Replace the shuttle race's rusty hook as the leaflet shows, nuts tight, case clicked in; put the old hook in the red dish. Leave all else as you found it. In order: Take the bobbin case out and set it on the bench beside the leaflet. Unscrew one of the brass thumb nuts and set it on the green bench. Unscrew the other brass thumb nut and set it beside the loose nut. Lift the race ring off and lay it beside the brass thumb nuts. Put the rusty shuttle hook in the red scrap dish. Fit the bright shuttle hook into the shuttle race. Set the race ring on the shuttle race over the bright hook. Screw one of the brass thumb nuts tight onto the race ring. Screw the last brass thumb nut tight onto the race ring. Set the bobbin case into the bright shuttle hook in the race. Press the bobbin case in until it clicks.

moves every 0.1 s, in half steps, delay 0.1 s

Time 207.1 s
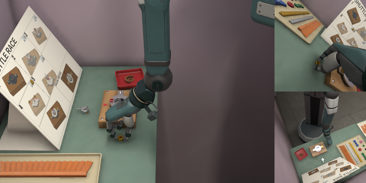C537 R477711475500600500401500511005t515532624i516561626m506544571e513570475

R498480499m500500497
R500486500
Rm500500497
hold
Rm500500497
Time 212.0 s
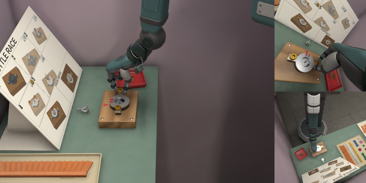C537 R475699518500600500409500542007t515531625i515561625m506545563e519560502

Rt500497500i500504500
R500502500
Ri500501500m500500502
Rm500500504
Rt500501500m500499504
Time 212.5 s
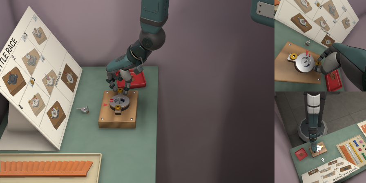C537 R475700518500600500409500542012t515528625i516564626m506545565e519561502

Rm500499507
hold
Rm500501504
Rm500500502
R502500504m500500502
R509500520500504500500
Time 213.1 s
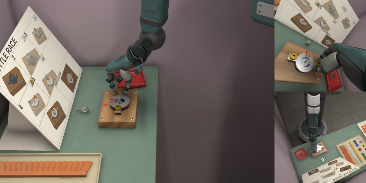C537 R475700518500600500409500542011t515529625i516564626m507544572e519561502

R513500536500508500500m500500502
R499500537500508500500
R479500520500502500500
R463500473500492500500
R464498429500484500500
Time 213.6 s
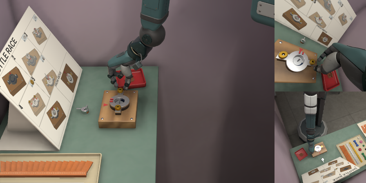C537 R474700524500600500411500545010t515529625i516564625m507544574e520562503

R500498427502486501500
R534496455t516509500
R555502517500510500500t506506499
R545500569498518499500t501502499
R502500574498514499500t499500500i499500500
